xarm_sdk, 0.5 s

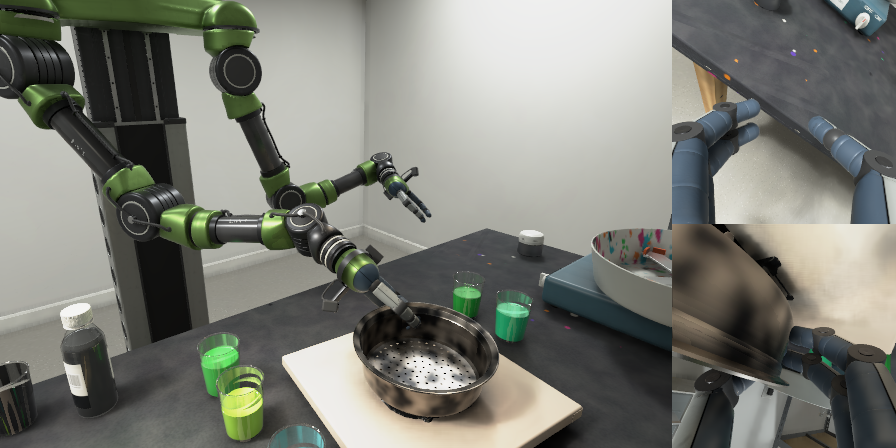R 762 192 79, 62 46 -64, -77 51 -38, 0, tips 0 -6 145, 12 13 144, -12 4 145. L 382 644 79, 78 15 -61, 41 -86 32, 42, tips 0 30 146, 12 -29 147, -12 -29 147. Camera 1153 -252 436, -76 57 -31, 60 80 -1
right.set_servo_cartesian([762.3, 192.2, 79.1, -149.3, 41.8, -101.5])
right.set_gripper_position(0)
right.move_thumb(0.0, -6.3, 144.5)
right.move_index(11.5, 12.5, 144.2)
right.move_middle(-11.5, 4.1, 144.9)
left.set_servo_cartesian([382.2, 644.5, 78.9, 152.3, -46.9, 46.4])
left.set_gripper_position(285)
left.move_thumb(0.0, 30.4, 145.7)
left.move_index(11.5, -29.0, 146.6)
left.move_middle(-11.5, -29.0, 146.6)

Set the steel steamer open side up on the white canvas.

right.set_servo_cartesian([762.3, 191.9, 64.8, -149.2, 41.7, -101.5])
right.set_gripper_position(3)
right.move_thumb(0.0, 13.7, 133.5)
right.move_index(11.5, -0.9, 138.1)
right.move_middle(-11.5, -16.2, 132.9)
left.set_servo_cartesian([382.3, 644.4, 78.8, 152.3, -46.8, 46.4])
left.set_gripper_position(289)
left.move_thumb(0.0, 30.1, 145.1)
left.move_index(11.5, -28.6, 146.9)
left.move_middle(-11.5, -28.6, 146.9)
